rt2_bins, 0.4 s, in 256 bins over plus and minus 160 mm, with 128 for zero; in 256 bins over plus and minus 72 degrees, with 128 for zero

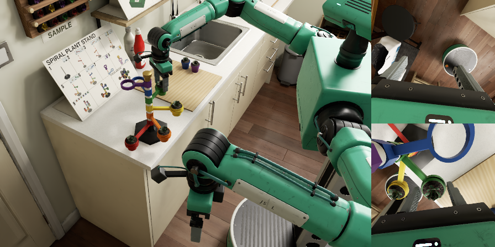R 686 -98 194, 0 0 -100, 67 -75 0, 60. L 436 547 335, 0 0 -100, 0 -100 0, 110. Base. Camera 415 933 979, 11 -72 -69, -98 -18 3

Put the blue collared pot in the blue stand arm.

0 127 128 136 128 128 128 114 128 128 128 128 128 128 0 128 128 128
